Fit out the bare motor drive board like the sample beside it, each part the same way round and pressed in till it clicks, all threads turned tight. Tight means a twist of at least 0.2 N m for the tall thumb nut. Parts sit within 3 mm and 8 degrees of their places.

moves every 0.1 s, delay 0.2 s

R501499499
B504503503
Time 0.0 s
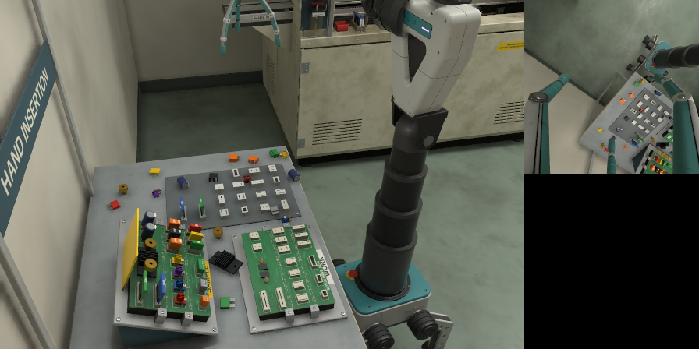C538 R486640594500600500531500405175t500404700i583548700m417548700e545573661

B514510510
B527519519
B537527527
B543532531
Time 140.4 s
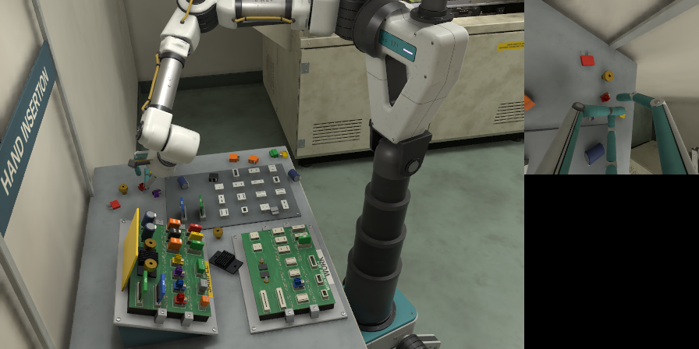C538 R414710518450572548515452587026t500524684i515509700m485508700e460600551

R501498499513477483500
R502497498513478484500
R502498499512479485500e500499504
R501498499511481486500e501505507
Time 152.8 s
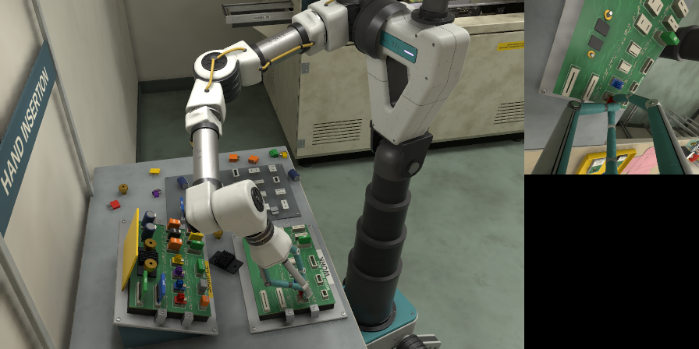C538 R518709417543590506589456512010t500512690i510504701m490505701e474622499

R496507499503500484500
R496508499503500484500
R497508499502500487500t500499501m511498497
R498508499t500499502
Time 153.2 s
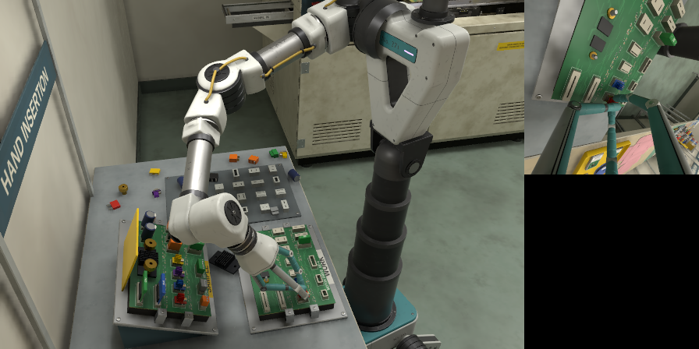C538 R517709417555583508582444511011t500513690i510504701m490506701e476629498

R500506500501500498500i488497496
R502504500500500504500t500497503i488496496
Rt500495503i488495496m511496496
Rt500492504m511495496
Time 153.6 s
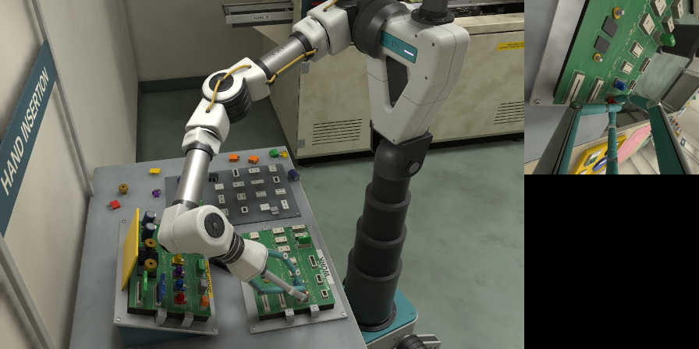C538 R516710417564576509575435509013t500515690i510506701m491507701e479634496

hold
hold
hold
R504505501t500498500
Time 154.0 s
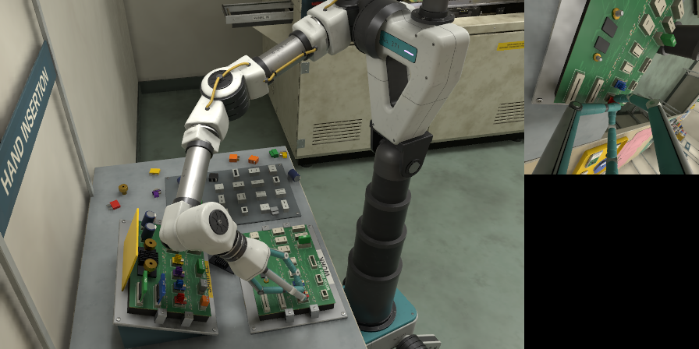C538 R516710416562578509578438510012t500514691i510505701m490506701e478632497

R505505501t500497500
hold
Rt500495503
R503504501i490497497
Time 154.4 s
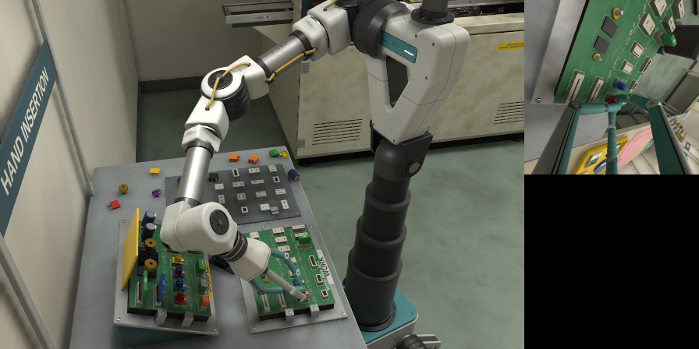C538 R516710417562578509578438510011t500514689i510505700m491506701e478632497

R502504500t500496503
hold
hold
hold
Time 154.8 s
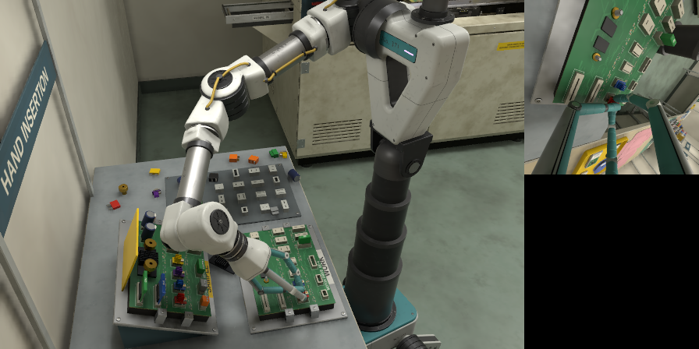C538 R517710417562578509578438510011t500513690i510505700m490506701e478632497

Rt500499501i505503500m495503500
Rt500498502
Rt500497503i505503499m495502499
Rt500494504i503501500m497501500
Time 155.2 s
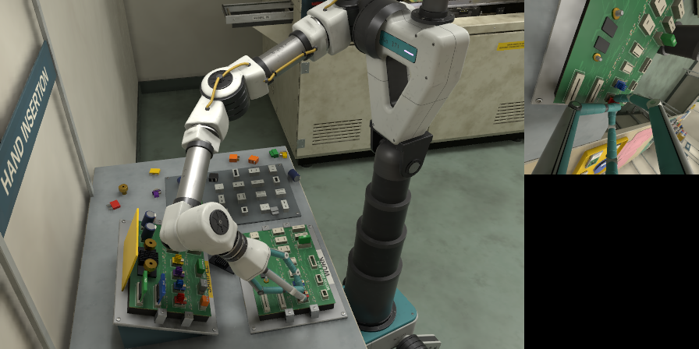C538 R516710417561578509578438510015t500515689i512506700m489507701e478632497

Rt500491505i500500501m500500501
Rt500489505i499499501m501500501
hold
Rt500489505
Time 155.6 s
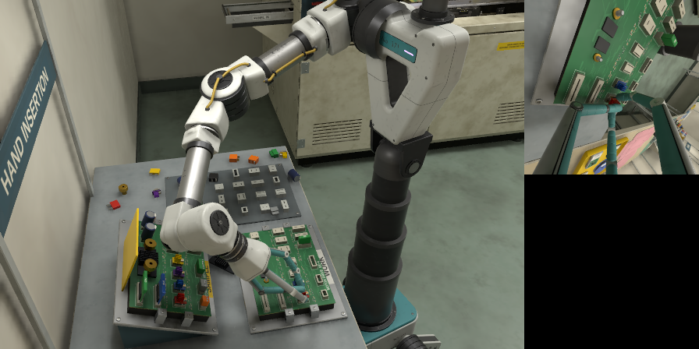C538 R516710417561578509578438510021t500516689i515508701m485509701e478632497

hold
hold
R503505500t500489506
R503507500t500488507
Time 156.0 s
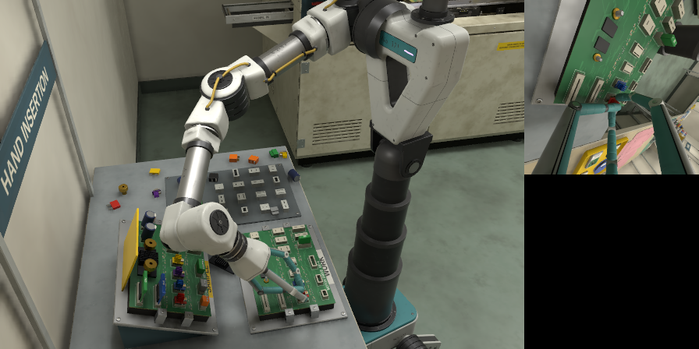C538 R516710417561578509578438510018t500514690i514507701m486509701e478632497

R502509500t500486508
R503510501
R503509501t500484509
Rt500482509
